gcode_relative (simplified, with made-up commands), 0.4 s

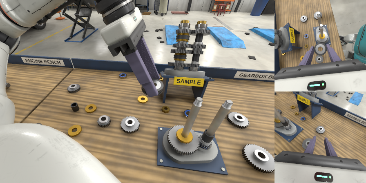R 591 -178 146, 37 63 -68, 87 -50 0, 37. L 371 200 252, 22 -39 -89, -88 -48 0, 56. Base. Head 40 40. Camera 135 55 455, 58 49 -65, 65 -76 0

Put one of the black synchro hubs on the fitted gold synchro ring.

T2 G91 G1 X29.4 Y-84.8 Z13.1 A0.0 B0.1 C-8.6 S46.2
